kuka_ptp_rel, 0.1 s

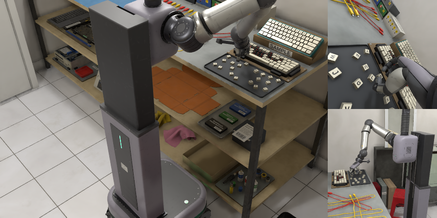R joints 131 36 17 129 -158 -28 111, 436 -114 44, 0 0 -100, 93 37 0, 11, tips 14 23 90, 15 56 91, 6 37 62, -9 33 56. Torso joints 799. Base. Camera -784 -1043 976, 50 60 -62, 75 -66 -4

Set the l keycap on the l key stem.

PTP_REL {A1 -3.24, A2 1.32, A3 1.46, A4 -1.14, A5 -1.00, A6 -1.14, A7 -1.06}
GRIP(10.6)
